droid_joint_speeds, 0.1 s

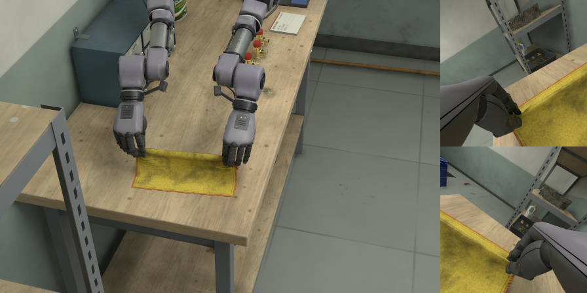R joints 29 -13 48 -11 -35 10, 648 -115 68, 8 12 -99, 100 2 9, 0, tips 14 39 125, 21 51 126, 5 51 125, -11 47 122, -28 48 109. L joints 29 -12 48 -11 -35 9, 648 121 68, 8 -12 -99, -100 2 -9, 0, tips 15 -38 124, 21 -52 126, 5 -50 125, -11 -47 122, -28 -49 109. Torso joints 703. Base. Camera 1872 329 1136, -76 -14 -63, -17 99 -2

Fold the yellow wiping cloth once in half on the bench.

[0.55, 0.06, -0.53, 0.08, 0.14, 0.06, 1.00, 0.000, 0.000, 0.000, 0.000, 0.000, 0.000, 0.000, 0.000, 0.000, 0.000, 0.000, 0.000, 0.000, 0.000, 0.000, 0.51, 0.03, -0.45, -0.02, 0.08, 0.09, 1.00, 0.000, 0.000, 0.000, 0.000, 0.000, 0.000, 0.000, 0.000, 0.000, 0.000, 0.000, 0.000, 0.000, 0.000, 0.000, 0.000, 0.000, 0.000, 0.00]
